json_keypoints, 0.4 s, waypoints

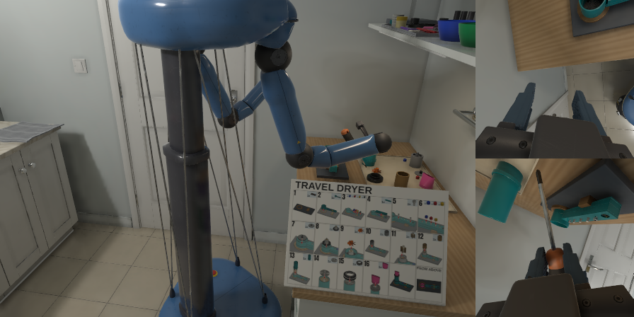R 569 -272 973, 52 72 -45, -82 29 -49, 26. L 592 109 1048, 43 -8 -90, -86 -32 -39, 58. Base. Camera -721 -939 1547, 61 67 -42, 74 -67 0
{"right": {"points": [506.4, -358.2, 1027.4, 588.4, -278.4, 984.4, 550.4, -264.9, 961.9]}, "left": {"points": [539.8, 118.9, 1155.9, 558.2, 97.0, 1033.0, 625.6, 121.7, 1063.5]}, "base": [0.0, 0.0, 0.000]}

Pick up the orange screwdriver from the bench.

{"right": {"points": [497.7, -322.5, 1030.9, 562.7, -227.7, 995.2, 546.0, -222.4, 984.6]}, "left": {"points": [516.9, 12.3, 1178.1, 535.7, -15.1, 1056.4, 605.4, -9.6, 1090.9]}, "base": [0.1, 0.0, 0.000]}
